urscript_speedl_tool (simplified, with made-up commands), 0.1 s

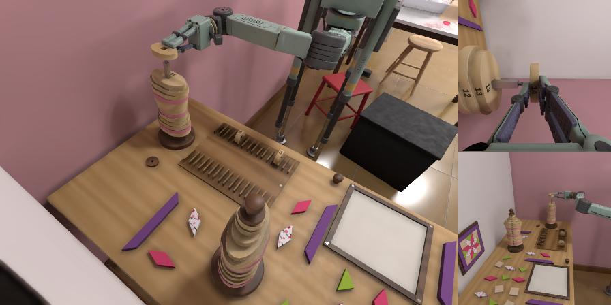R -144 357 697, -58 1 -81, 0 -100 -1, 15. Base. Camera 695, 4 76 65, 100 -6 0

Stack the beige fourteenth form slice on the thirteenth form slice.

speedl(in_tool([-0.001, -0.044, -0.001, 0.00, 0.00, 0.00]), a=5)
rq_move(237)
set_base([0.000, 0.000, 0.00])
